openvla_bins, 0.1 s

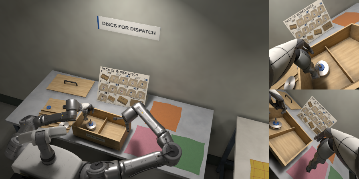R -49 226 1676, -2 73 68, 3 -68 73, 104, tips 9 -10 133, 25 112 135, 6 113 135, -11 113 131. L -328 196 1833, 14 77 62, -40 62 -68, 35, tips 14 -16 126, 17 -88 129, 7 -47 87, -11 -44 71. Base. Camera 1539, 2 -73 -68

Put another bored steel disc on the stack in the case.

128 128 128 128 128 128 255 128 128 128 128 128 128 128 128 128 128 128 128 128 128 128 128 128 128 225 127 133 128 129 123 128 129 109 136 128 128 128 128 128 128
